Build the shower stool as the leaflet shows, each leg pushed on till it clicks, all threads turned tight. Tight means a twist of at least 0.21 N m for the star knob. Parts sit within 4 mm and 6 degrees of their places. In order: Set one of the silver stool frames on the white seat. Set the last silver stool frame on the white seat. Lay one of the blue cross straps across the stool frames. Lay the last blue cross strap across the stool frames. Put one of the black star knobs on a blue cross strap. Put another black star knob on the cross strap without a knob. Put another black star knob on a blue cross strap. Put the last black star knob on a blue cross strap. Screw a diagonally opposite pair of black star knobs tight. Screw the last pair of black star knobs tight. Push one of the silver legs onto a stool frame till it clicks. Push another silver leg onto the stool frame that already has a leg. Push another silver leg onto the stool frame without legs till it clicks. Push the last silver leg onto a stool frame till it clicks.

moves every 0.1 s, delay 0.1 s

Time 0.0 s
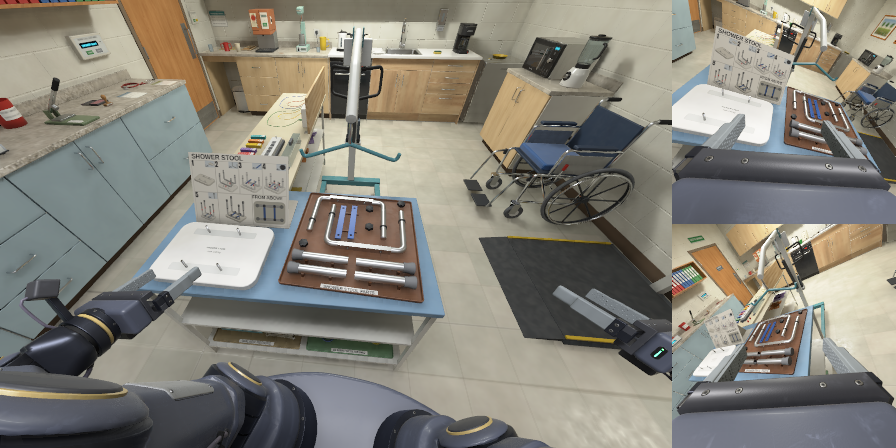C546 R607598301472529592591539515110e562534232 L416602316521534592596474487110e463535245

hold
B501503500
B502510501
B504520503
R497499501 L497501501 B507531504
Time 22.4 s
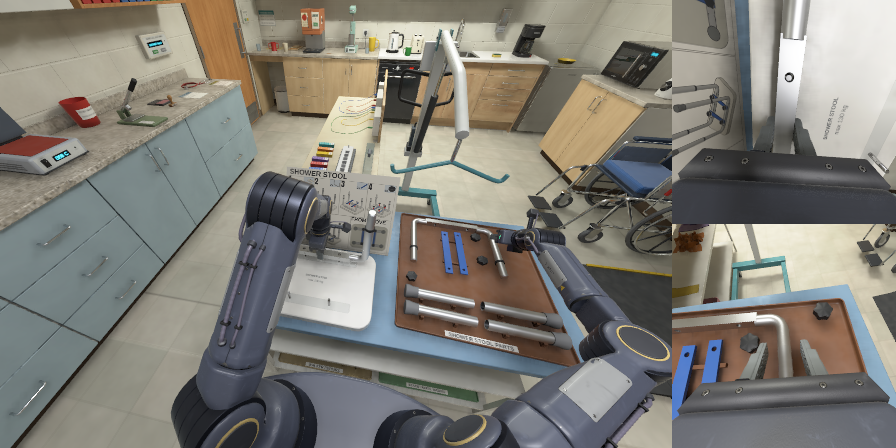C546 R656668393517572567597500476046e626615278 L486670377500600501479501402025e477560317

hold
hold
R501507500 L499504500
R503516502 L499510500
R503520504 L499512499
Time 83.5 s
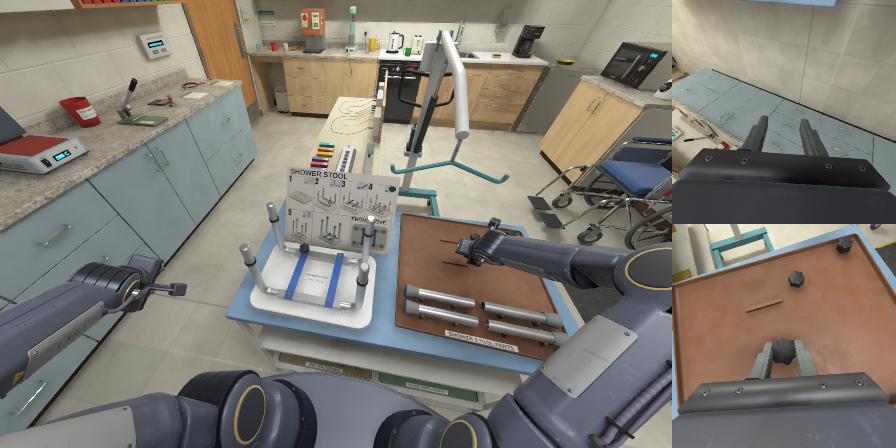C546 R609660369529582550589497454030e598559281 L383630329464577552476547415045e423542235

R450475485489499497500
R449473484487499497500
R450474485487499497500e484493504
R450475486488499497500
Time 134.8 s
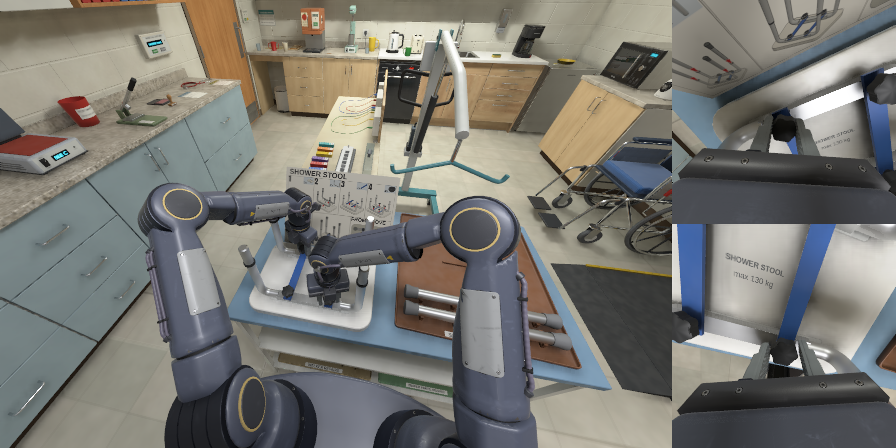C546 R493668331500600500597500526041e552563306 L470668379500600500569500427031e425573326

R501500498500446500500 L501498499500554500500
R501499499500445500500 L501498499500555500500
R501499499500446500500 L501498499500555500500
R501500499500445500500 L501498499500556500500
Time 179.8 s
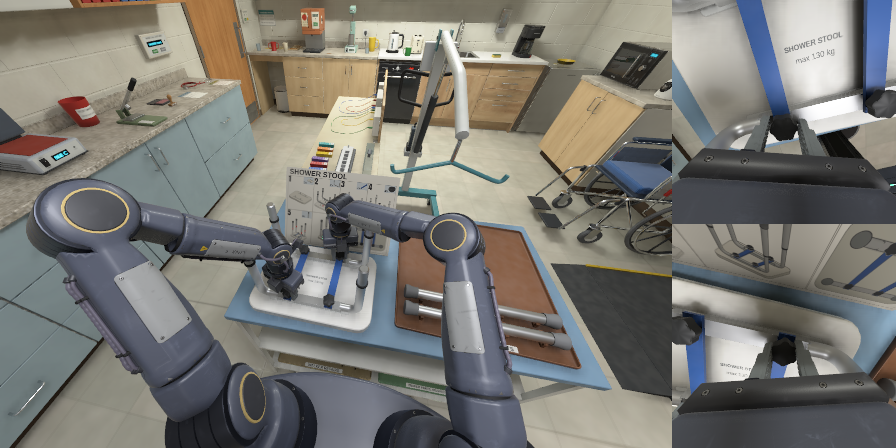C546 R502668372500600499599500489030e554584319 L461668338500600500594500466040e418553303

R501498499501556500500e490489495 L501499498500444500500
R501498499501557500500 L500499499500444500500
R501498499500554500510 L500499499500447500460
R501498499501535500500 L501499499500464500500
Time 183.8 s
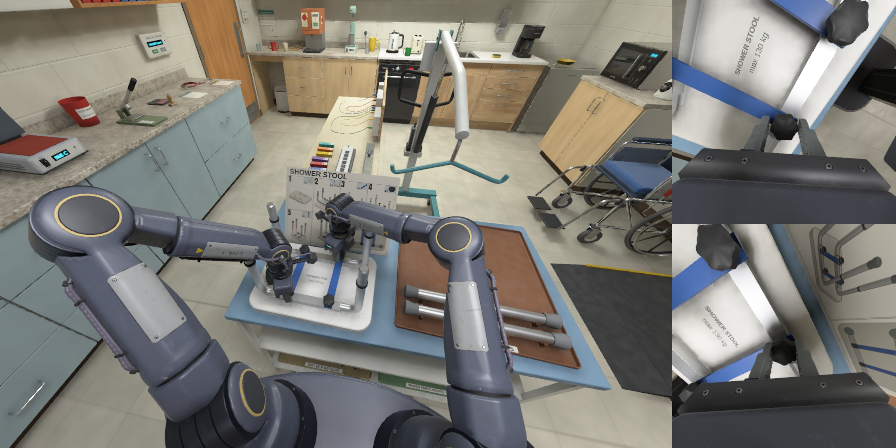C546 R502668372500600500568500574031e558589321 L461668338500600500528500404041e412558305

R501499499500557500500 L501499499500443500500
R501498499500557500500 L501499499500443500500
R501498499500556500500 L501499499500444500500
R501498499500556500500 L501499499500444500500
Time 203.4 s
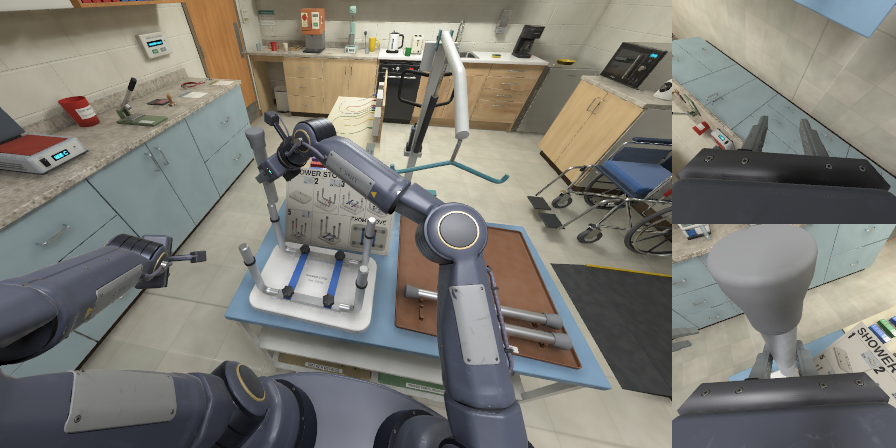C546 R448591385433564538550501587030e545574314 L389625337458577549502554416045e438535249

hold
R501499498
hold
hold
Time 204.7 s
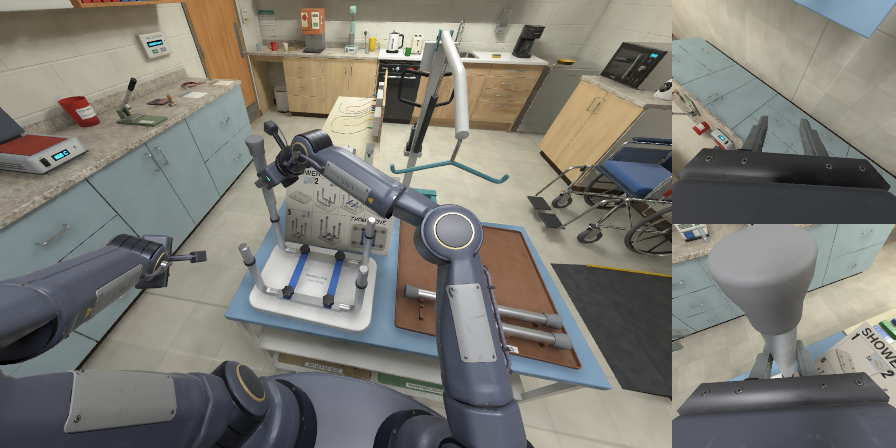C546 R447596386433563540551500586030e546576315 L389625337458577549502554416045e438535249

hold
hold
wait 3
R502497499
hold
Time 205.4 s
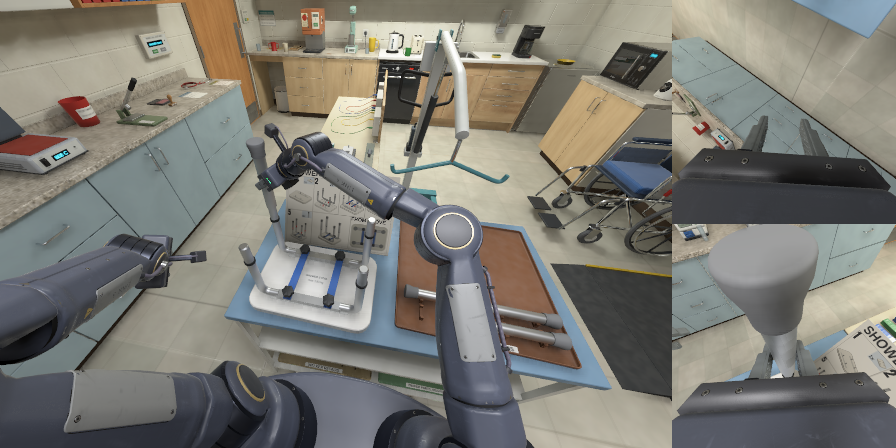C546 R447598386433563539551501586030e546576315 L389625337458577549502554416045e438535249

R502498500501500500500
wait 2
R502508499
R502516499
R501522499
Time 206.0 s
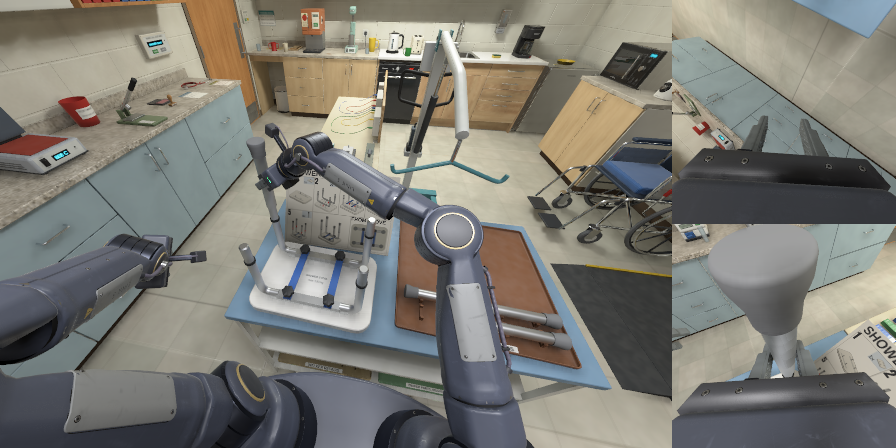C546 R447599387433563539551500586030e547576316 L389625337458577549502554416045e438535249

R501522499
R501520499
R501516499
R501513498
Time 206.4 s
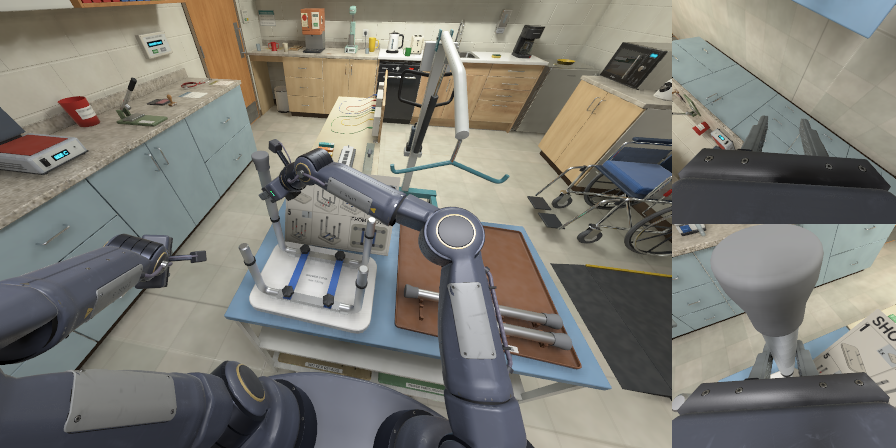C546 R447608387433562540551500586030e549579317 L389625337458577549502554416045e438535249

R501511498
R501514499
R501517499
R501517499
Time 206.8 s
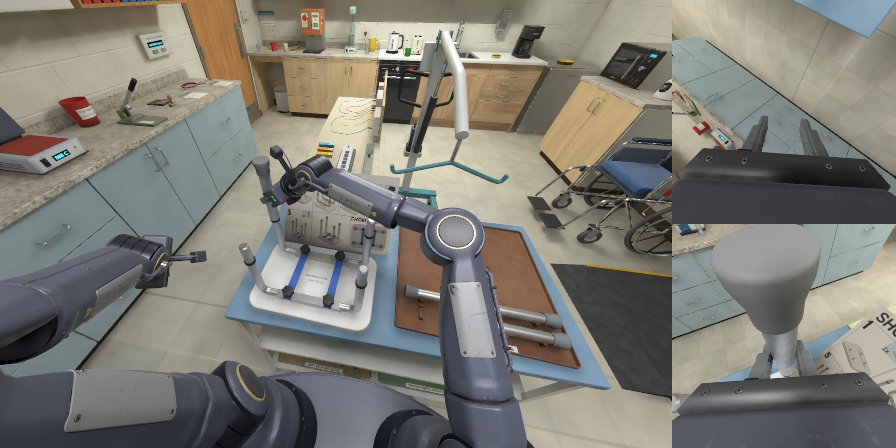C546 R447611387432561540551500586030e550580318 L389625337458577549502554416045e438535250

hold
hold
R501511499
R501505499
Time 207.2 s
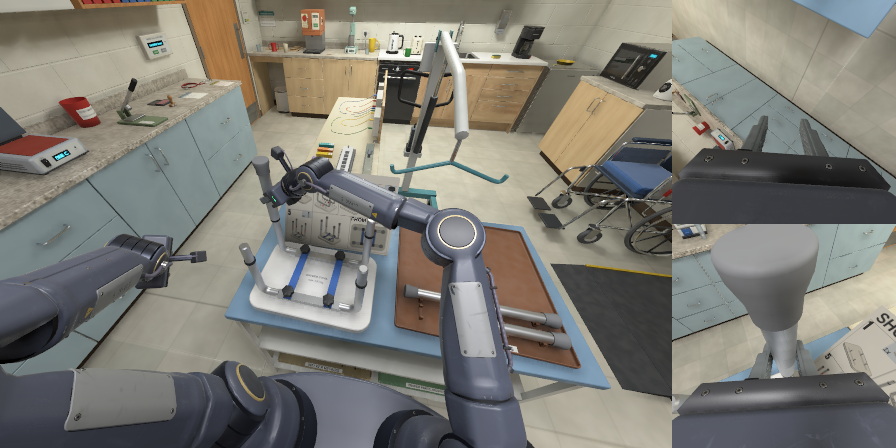C546 R446611387431560541551500586030e551581318 L389625338458577549502554416045e437535250

R502500499
R502498499
R502497499
hold
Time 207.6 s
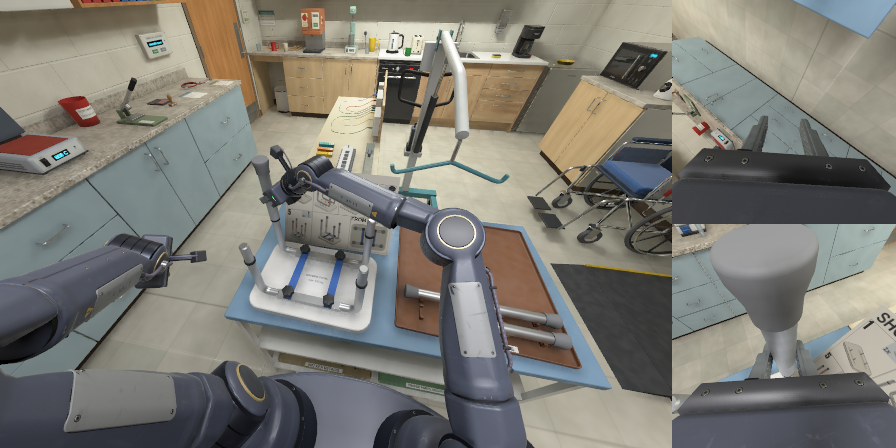C546 R447610387432561540551500586030e550580318 L389625337458577549502554416045e438535249

hold
R502498499
R501499499500500499520
hold
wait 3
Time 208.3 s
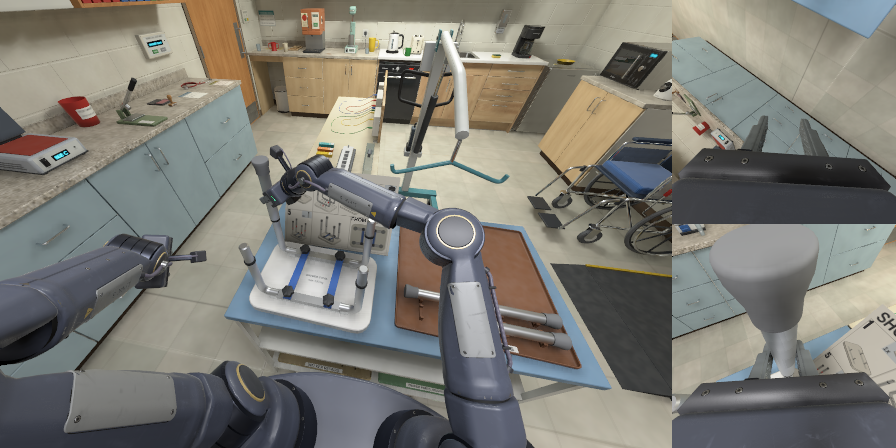C546 R447611387432562540551500586030e550580318 L389625337458577549502554416045e438535249

R501500498
R502499497
R509492494
R516485490499500500500
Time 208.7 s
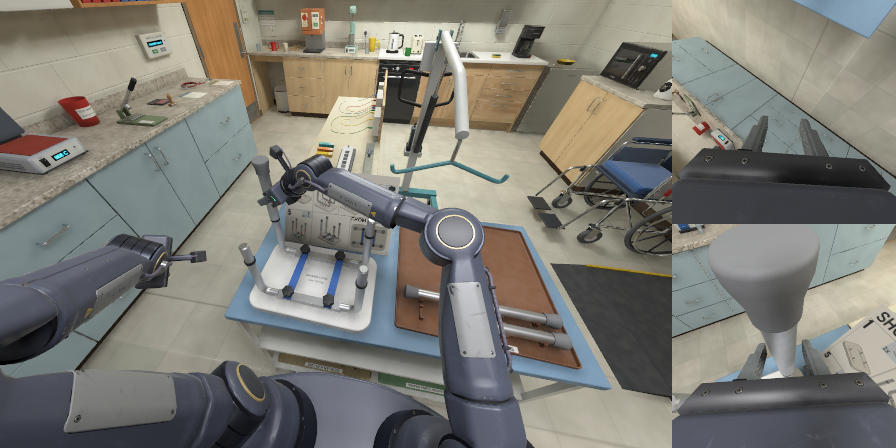C546 R447611386433562540551500586050e550580317 L389625337458577549502554416045e438535249

R520481487
R522482486499499500494
R524490483498499497500
R527500479497498494500
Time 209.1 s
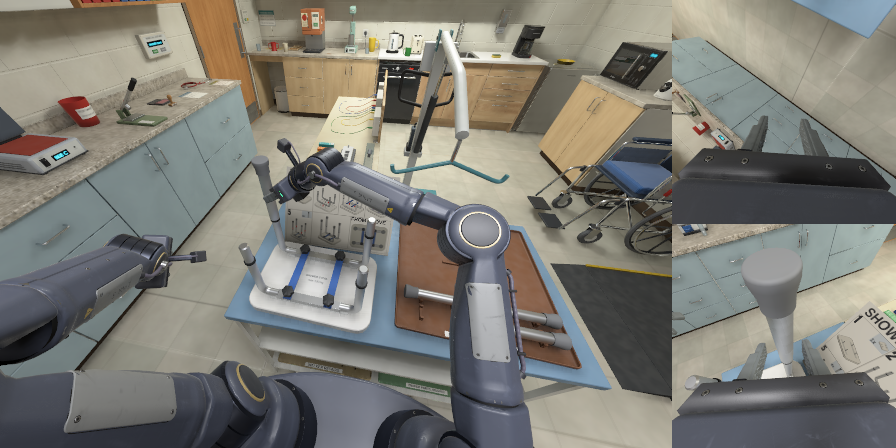C546 R454604382433563539551501586050e558575315 L389625337458577549502554416045e438535249

R534508473495497491500e525486487
R542514470493496488500
R548517468492496485500
R548518470492496484500
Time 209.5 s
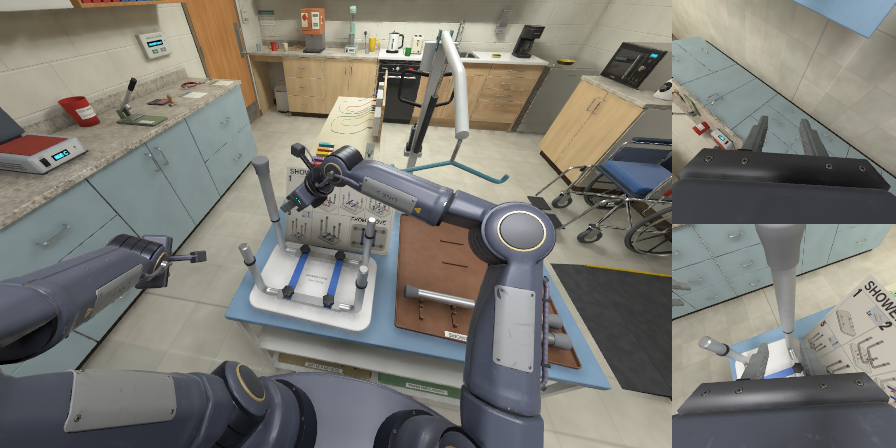C546 R468607372440573532548500588044e569569309 L389625337458577549502554416045e438535249

R550520471492496483500
R550521472492495483500
R551521474493495483500
R552521476493496483500
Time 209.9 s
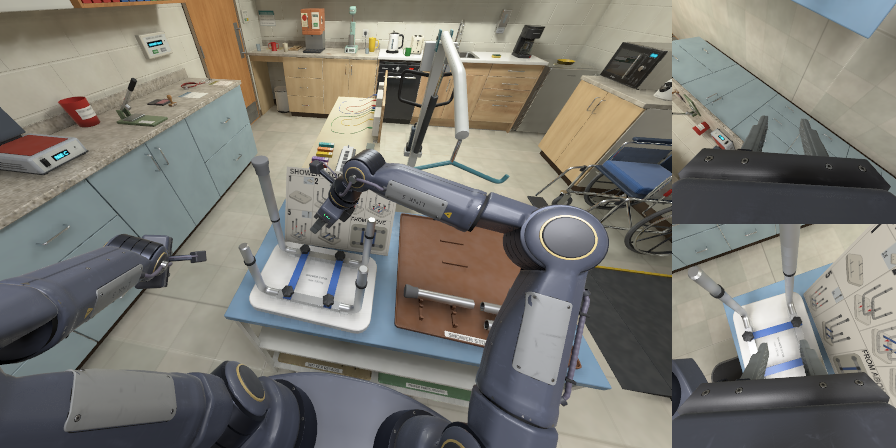C546 R489615360458588520542500591044e578566303 L389625337458577549502554416045e437535249

R553522478493496483500
R552522479493496483500
R552522481493496482500
R553523482494497482500
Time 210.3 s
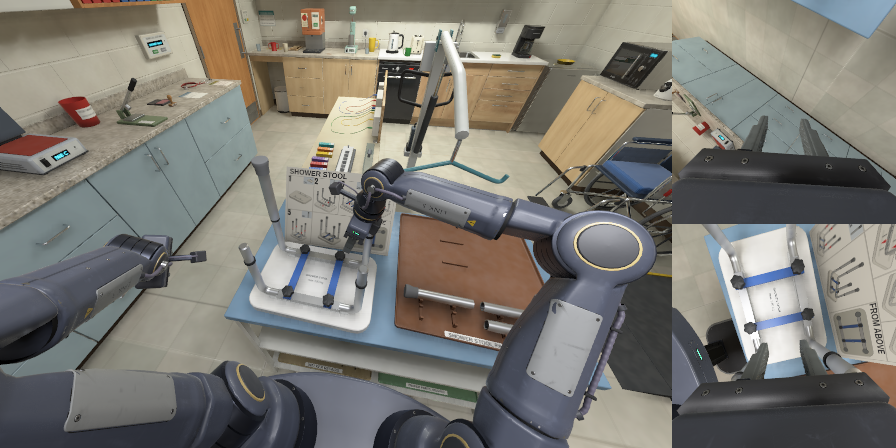C546 R510625350479597509537499593044e585563297 L389625337458577549502554416045e437535249

R553524483494497482500
R553523485494497482500
R552524487494497483500
R552524488494497483500
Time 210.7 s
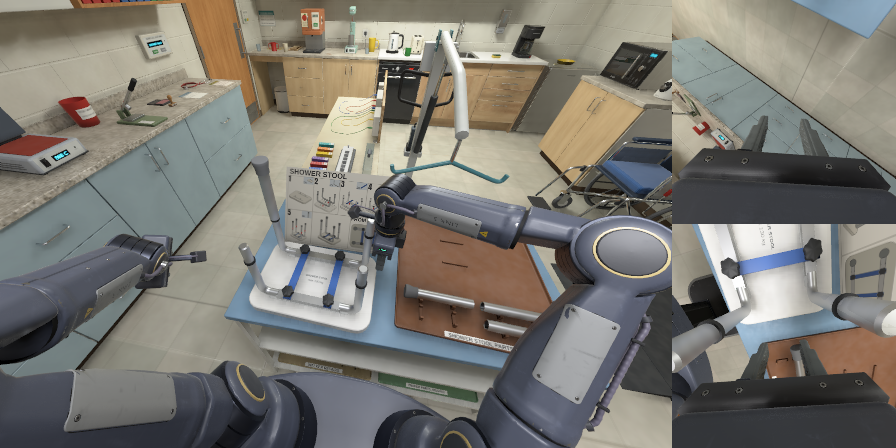C546 R533635343505600499532499595044e588562293 L389625337458577549502554416045e437535250

R553525489495497482500
R552526490495497481500
R551527492495498481500
R551528494495498481500
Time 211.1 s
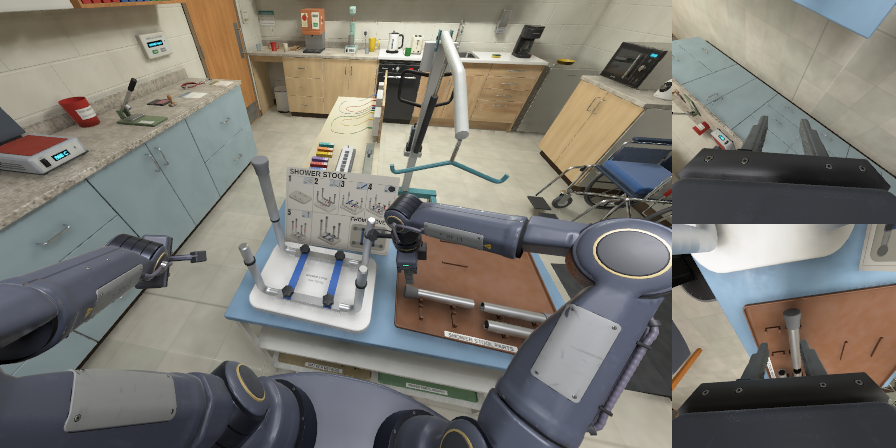C546 R555646339530595492528499596044e590563293 L389625337458577549502554416045e437535250

R549528496495499482500
R546528497496499483500
R537525498497499487500
R527520499498499491500
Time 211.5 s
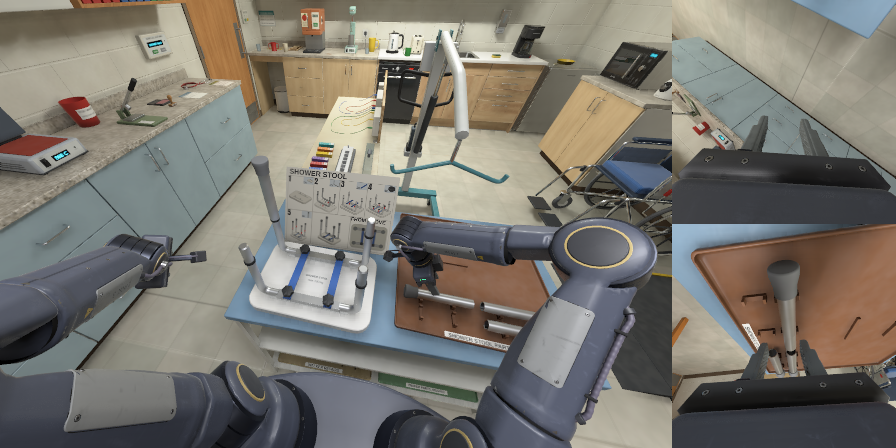C546 R576658337554583486526500597044e590568298 L389625337458577549502554416045e437535249

R518515500499499494500
R510510500500500496500e503510506
R504505499
R501501499500500500500
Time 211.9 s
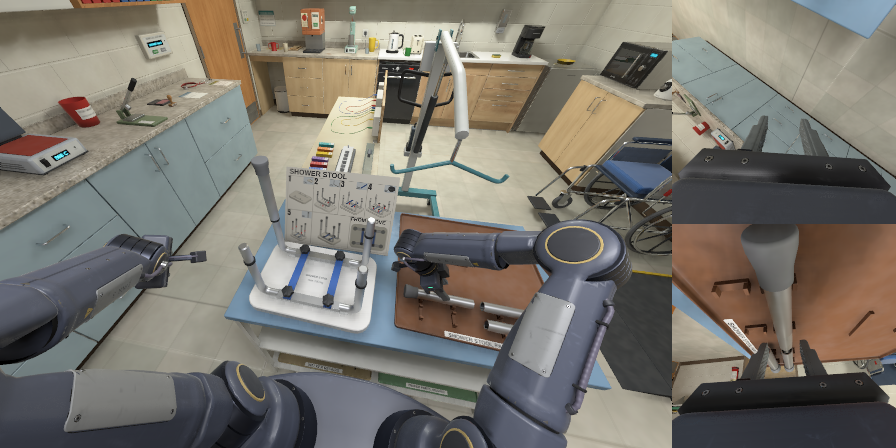C546 R584665337562577484525499597044e591573301 L389625337458577549502554416045e437535249

hold
hold
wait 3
R499500499
hold
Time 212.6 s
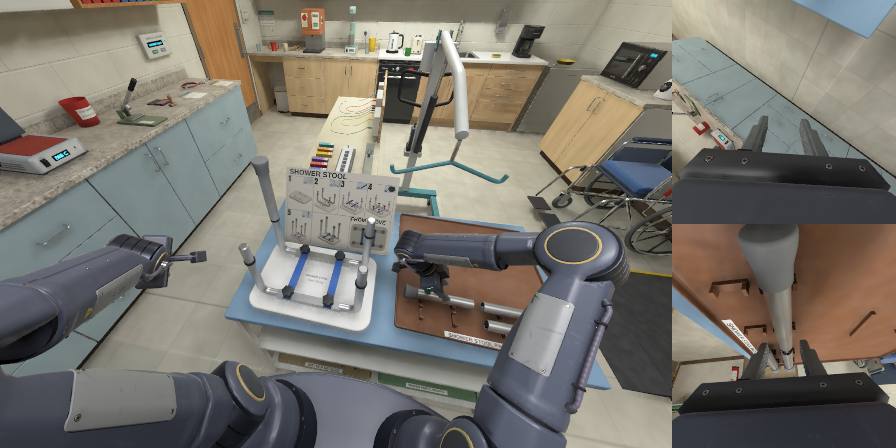C546 R584666337562577484525500597044e592573301 L389625337458577549502554416045e437535249

hold
hold
R502509499
R504518498
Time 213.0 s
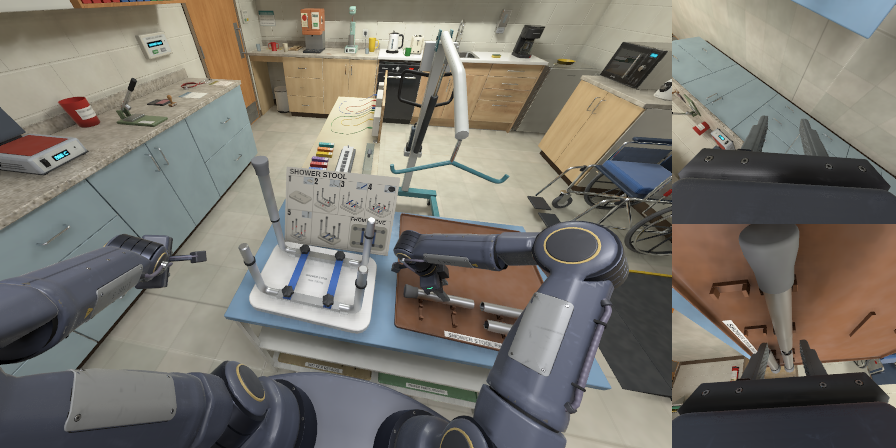C546 R584666337562577485525499597044e591573301 L389625337458577549502554416045e437535250

R506522497
R506521497
R505520497
R504517498
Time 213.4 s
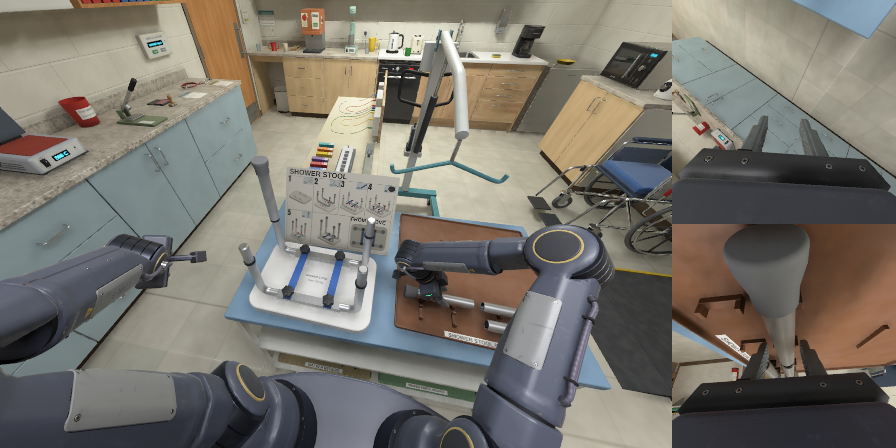C546 R586675336562577484525500597044e592578304 L389625337458577549502554416045e437535249

R503510498
R501503499
hold
R500499499500500500460
R500499499500500500460
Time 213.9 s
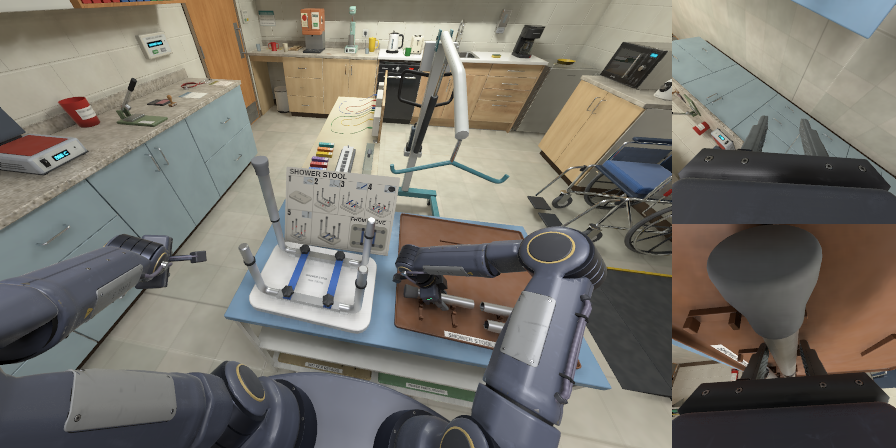C546 R587679336562577484525500597044e593581306 L389625337458577549502554416045e437535249

R500499499500500500460
hold
hold
R500499499500500500468
hold
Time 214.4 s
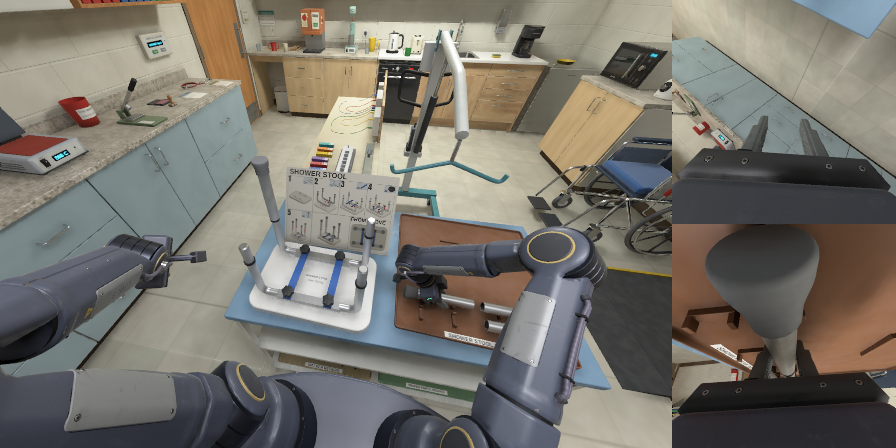C546 R587679336562577484525500597031e593581306 L389625337458577549502554416045e437535249

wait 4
R500487499
R498475500501501501500
R490468506504503505500
R481466512508505510500
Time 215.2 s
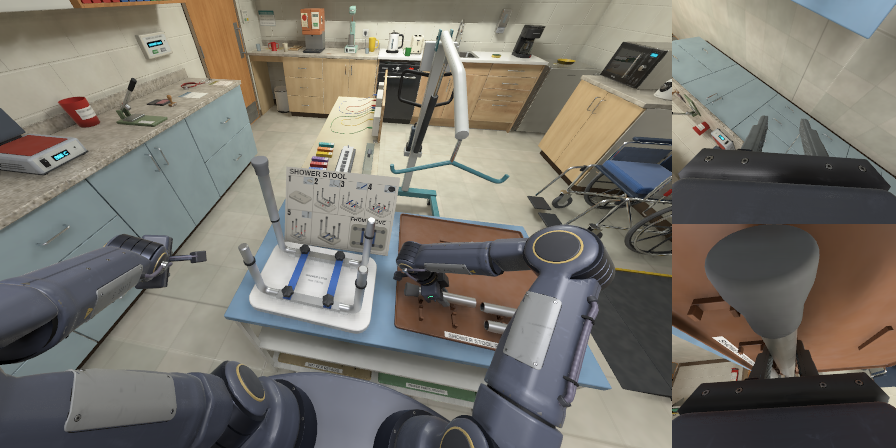C546 R587674336562577484525499597030e593577303 L389625337458577549502554416045e437535249

R477466515510506513500
R477467516511506514500
R478469517511506514500e508487482
R479467518512506515500
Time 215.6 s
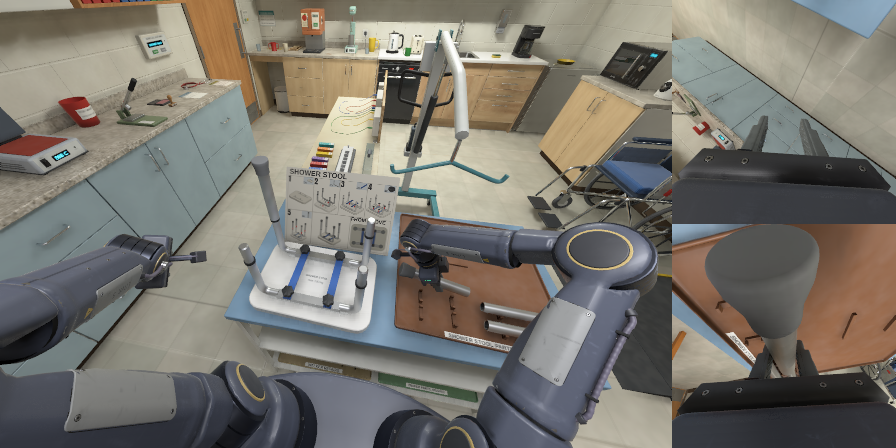C546 R578660342547588491534491594030e594568296 L389625337458577549502554416045e437535250

R481467518512506515500
R481466518511506515500
R482466518511506516500
R483465518511506516500
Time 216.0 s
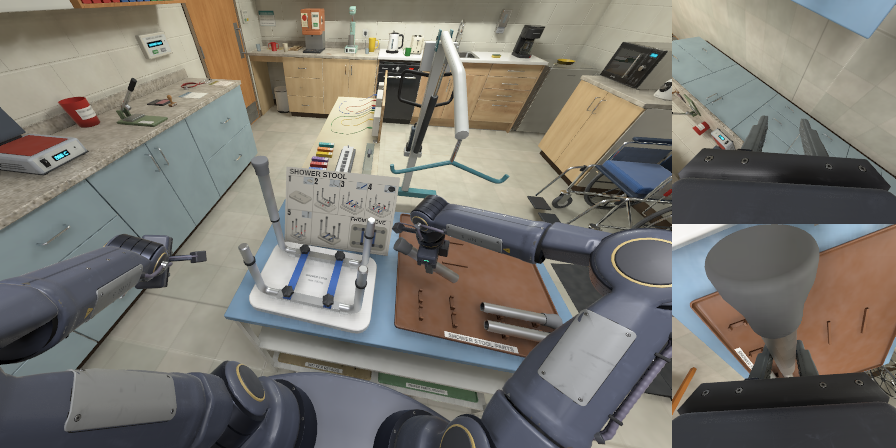C546 R570647350527596503544484588030e596563288 L389625337458577549502554416045e437535250

R483464517511506516500 L500499499
R482464516511506515500
R481463515511506515500
R480464514511505515500
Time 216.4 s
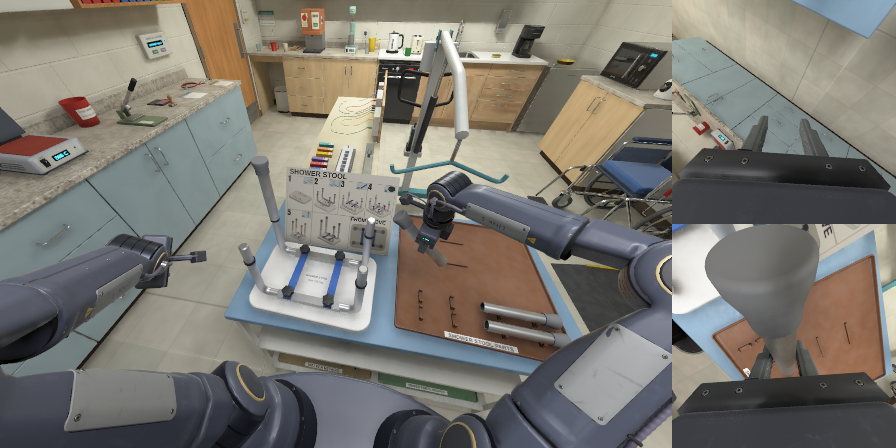C546 R562632358506598518556482581030e598559281 L388625337458577549502554416045e437535250

R478464512511505516500
R476464511511505517500
R473464509510505516500
R471466508510505516500
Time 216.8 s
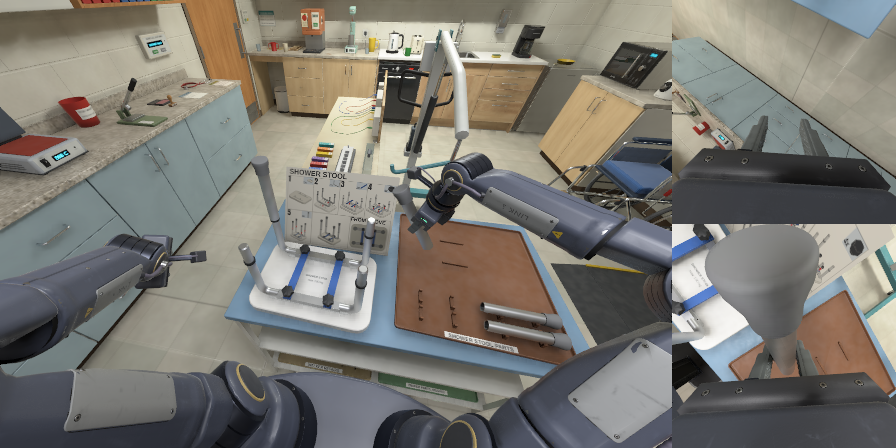C546 R553617364486593534566484573030e599557275 L388625337458577549502554416045e437535250

R469468506510505516500
R467468505510505517500
R466469504510505516500
R465470504509505516500
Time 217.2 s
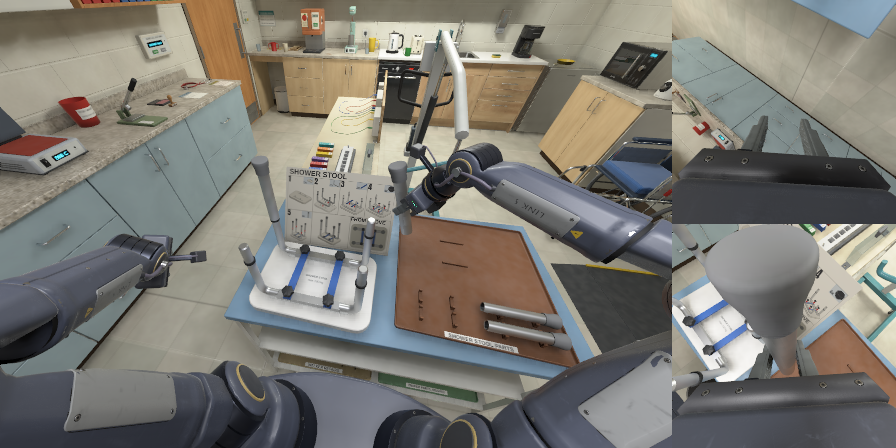C546 R540603367468582548574490566030e599555272 L388625337458577549502554416045e437535250

R467475502508504514500
R471479502507504511500
R478486500504503508500
R485492499502501505500
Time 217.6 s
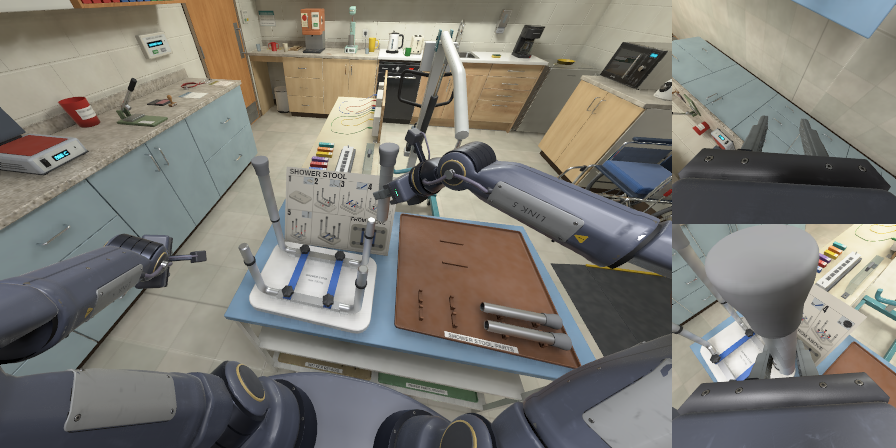C546 R526592369457568560580498560030e597552270 L388625337458577549502554416045e437535250

R493496499
R498498499501500501500
hold
hold
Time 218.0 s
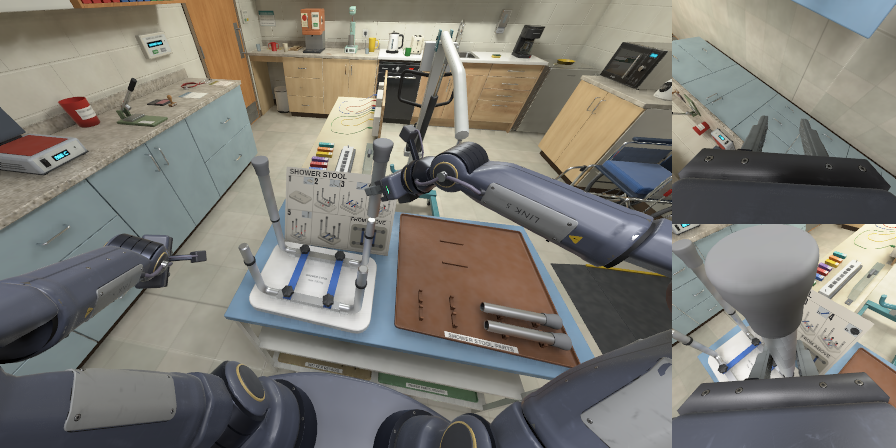C546 R522590369454564561581501559030e596552270 L389625337458577549502554416045e437535250

hold
R500506499500500499500
R500512499
R500513498
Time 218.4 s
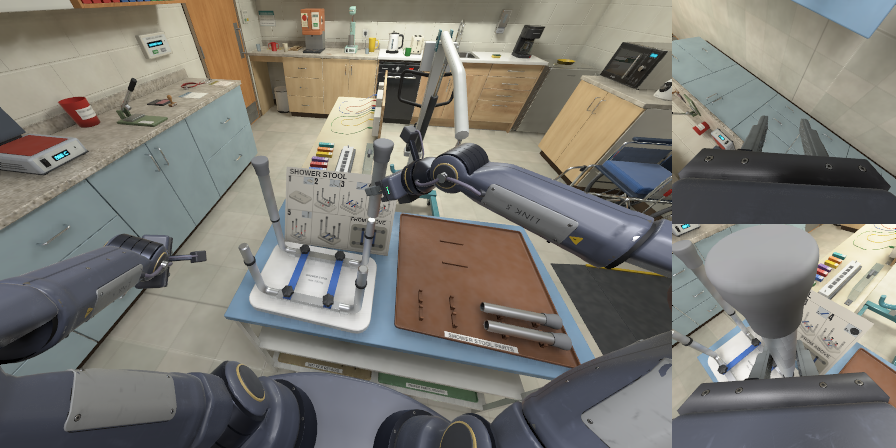C546 R522591369455564562581500559030e596552270 L389625337458577549502554416045e437535250

R501510498
R500509498
R500509499
R500505499
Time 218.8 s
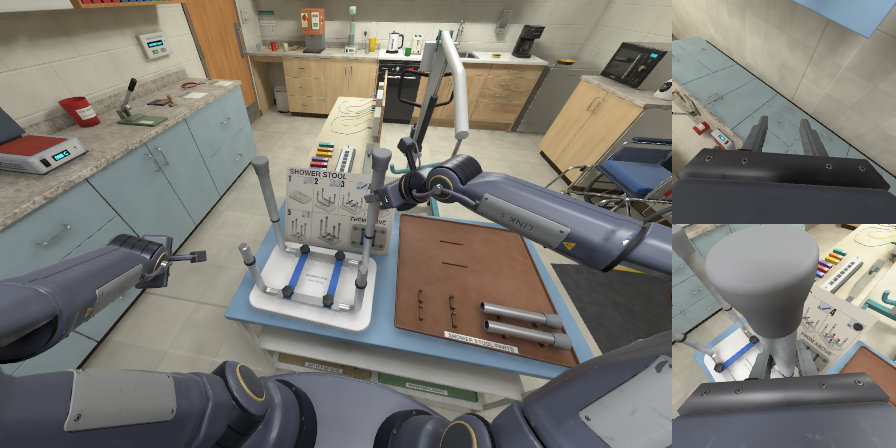C546 R522597369455565562581500559030e597552271 L388625337458577549502554416045e437535250

hold
hold
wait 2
R500508499
R500517499
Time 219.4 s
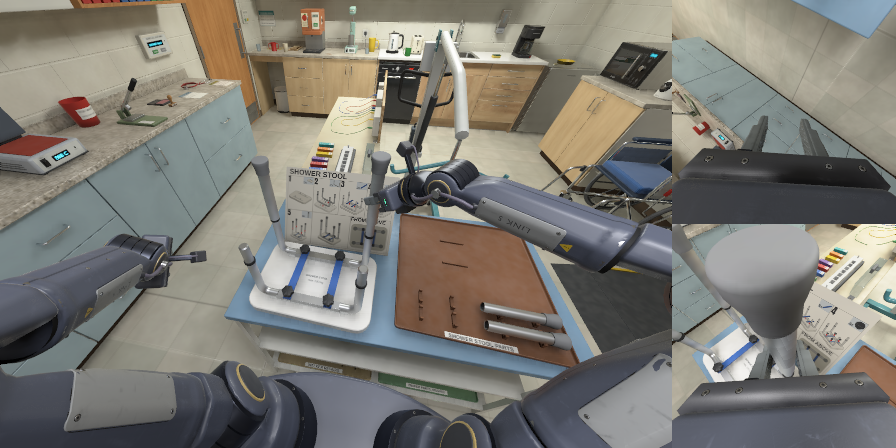C546 R522598369455564562581500559030e597553271 L389625337458577549502554416045e437535250

R500522499
R500521498
R500519498
R501516499
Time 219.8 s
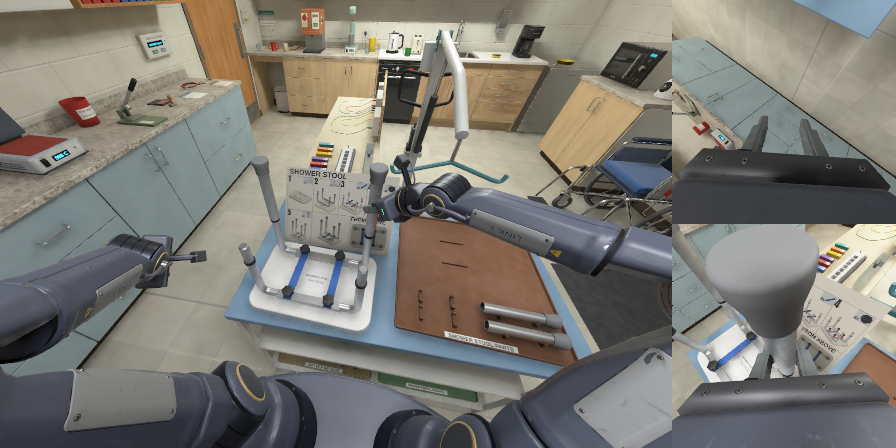C546 R522607369455564562581500559030e597554273 L388625337458577549502554416045e437535250

R501513499
R500512498
R501515498
R501519499
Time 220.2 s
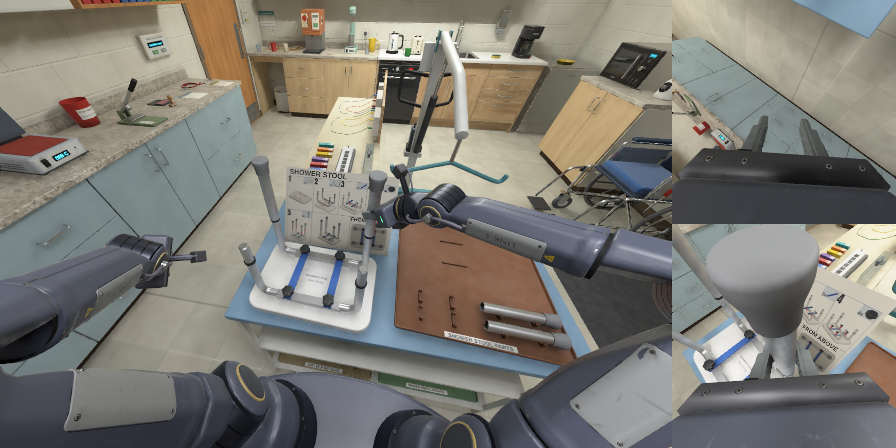C546 R522611369454563563581500559030e597554274 L388625338458577549502554416045e437535250

R501519499
hold
hold
R501511498
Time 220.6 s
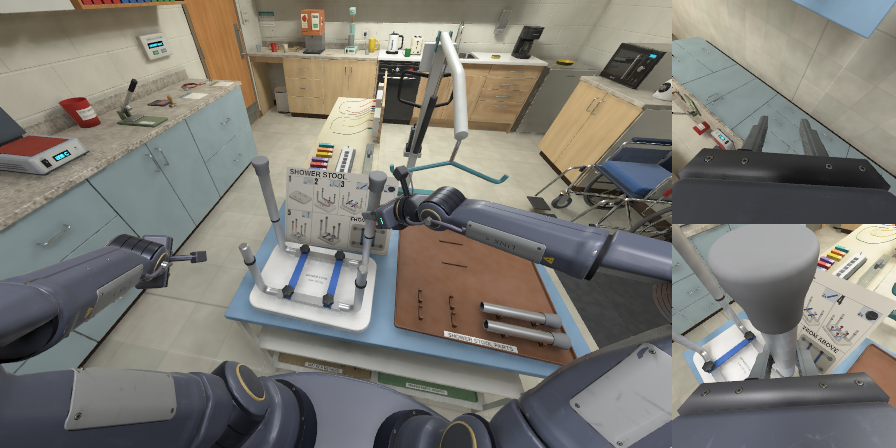C546 R522611370453562563581500559030e597554275 L388625338458577549502554416045e437535251

R501505498
R501501498
R500498498
R500497498
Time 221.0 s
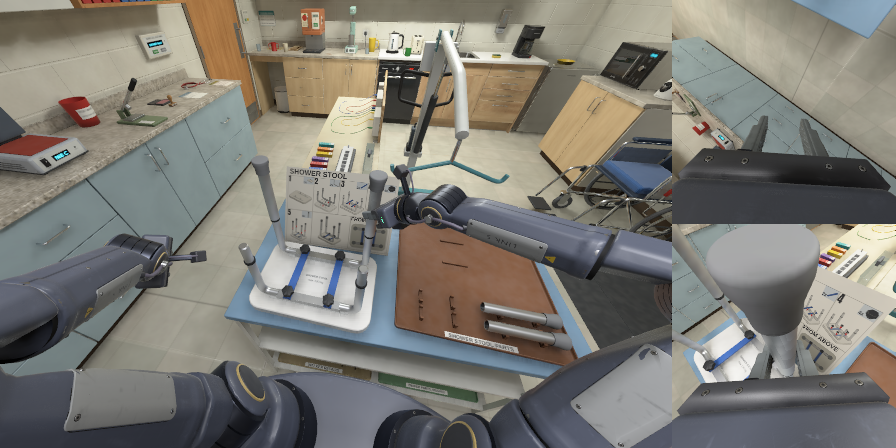C546 R522611369454563562581500559030e597554274 L389625337458577549502554416045e437535250

hold
hold
R500498499
R500499499500500499520
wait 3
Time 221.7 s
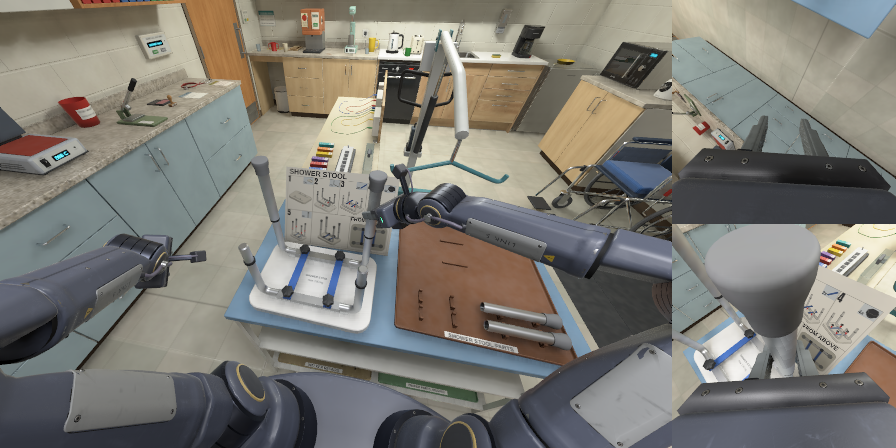C546 R522611369454564562581500559030e597554274 L388625337458577549502554416045e437535249

hold
hold
R502499497
R505493492
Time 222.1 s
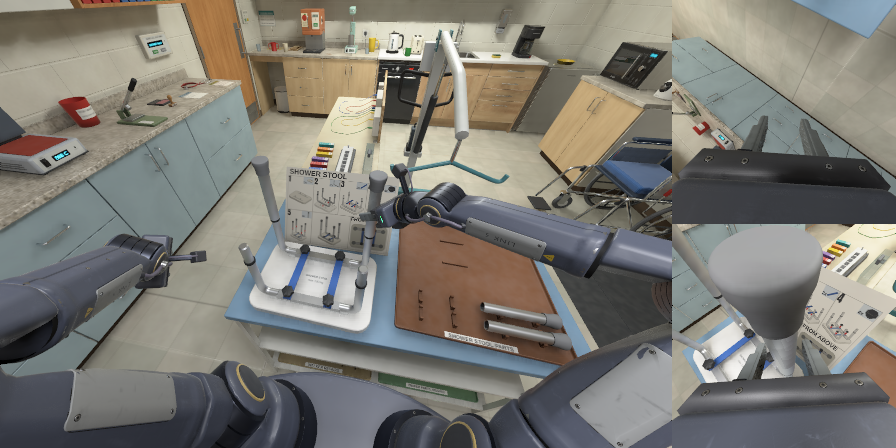C546 R522611369455564562581500559050e597554274 L389625337458577549502554416045e437535250

R510487485
R513482481500500501500
R515482481499500501494
R519494483500499500500
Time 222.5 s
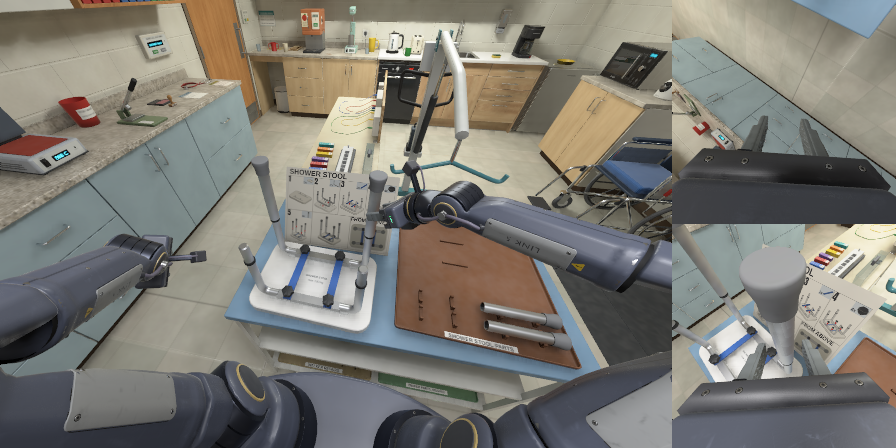C546 R527605363455564562581500559050e599553267 L388625337458577549502554416045e437535250

R525507485501498498500
R533519483501495496500e524515481
R539525481502493495500e533525482
R544528480502492494500e535530479
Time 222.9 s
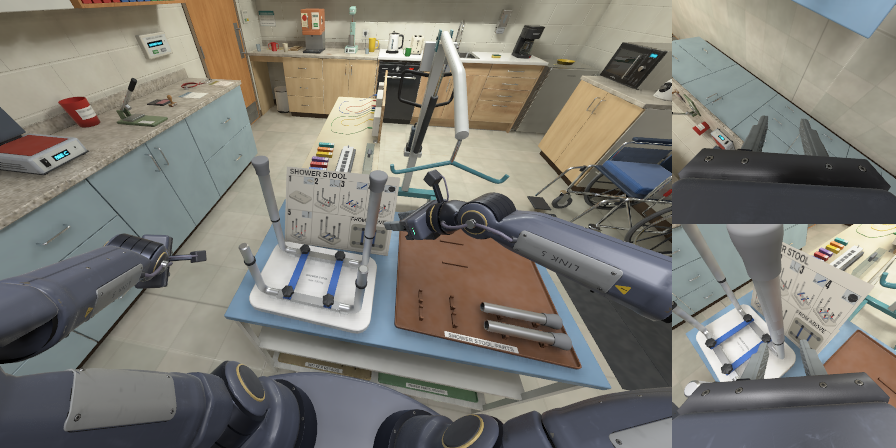C546 R538609356454565560578497563044e606555257 L389625338458577549502554416045e437535250

R544528480502491493500
R543527479502490492500
R544526478501490493500
R545526477500491493500
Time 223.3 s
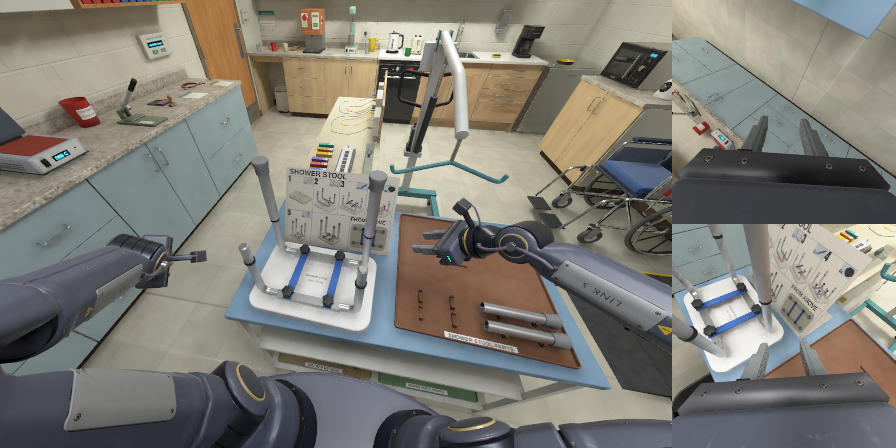C546 R557621347453568556567487573044e619568248 L388625338458577549502554416045e437535250

R544525478500491494500
R544524478500491494500e515532474
R546524477499491495500e511530475
R544523477498491495500
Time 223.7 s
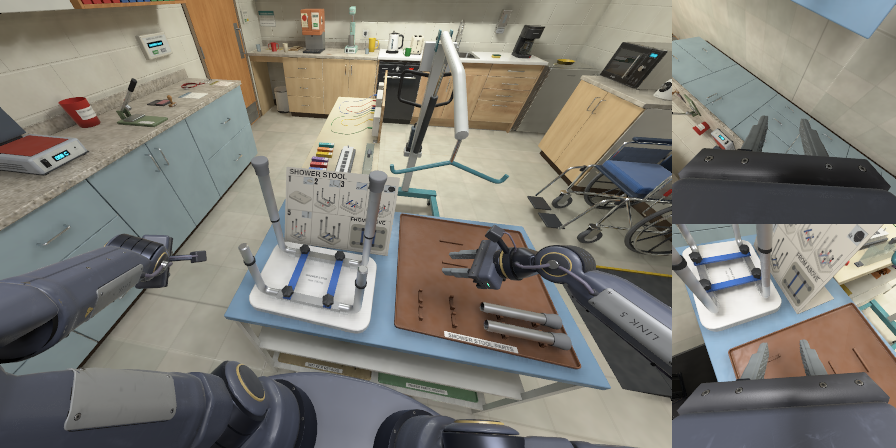C546 R576632338452572550556481581044e628584236 L388625338458577549502554416045e437535250

R545523476498491496500
R544522476498491496500
R544522476497491496500
R545523475497491497500
